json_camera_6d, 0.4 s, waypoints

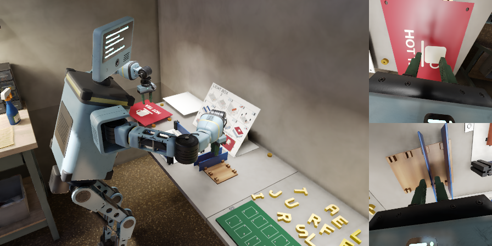R 158 151 1467, -1 86 51, -53 -44 73, 21. L -253 -146 1898, -1 86 52, -85 27 -45, 41. Base. Camera 1842, 1 -86 -51
{"right": {"position": [0.158, 0.151, 1.467], "rotation": [-0.851, 0.262, -0.456, -0.526, -0.443, 0.726], "gripper": 0.021}, "left": {"position": [-0.253, -0.146, 1.898], "rotation": [0.525, 0.442, -0.727, -0.851, 0.265, -0.453], "gripper": 0.041}, "base": [0.000, 0.000, 0.000]}

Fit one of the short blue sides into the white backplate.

{"right": {"position": [0.158, 0.189, 1.490], "rotation": [-0.850, 0.263, -0.456, -0.526, -0.442, 0.726], "gripper": 0.021}, "left": {"position": [-0.253, -0.146, 1.898], "rotation": [0.526, 0.441, -0.727, -0.851, 0.266, -0.453], "gripper": 0.041}, "base": [0.000, 0.000, 0.000]}
